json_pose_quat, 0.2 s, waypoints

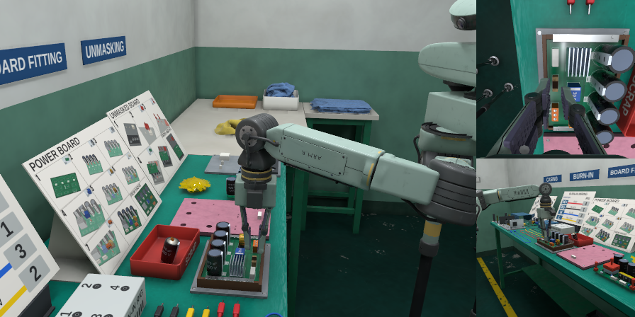R 713 34 80, 0 0 -100, 94 -34 0, 16. Base. Camera 952 814 543, -24 -92 -32, -97 24 1
{"arm": {"position": [0.713, 0.034, 0.080], "rotation": [0.000, 0.819, 0.574, -0.001], "gripper": 0.016}, "base": [0.000, 0.000, 0.000]}

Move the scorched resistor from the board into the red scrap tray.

{"arm": {"position": [0.712, 0.035, 0.072], "rotation": [-0.002, 0.819, 0.574, -0.003]}}
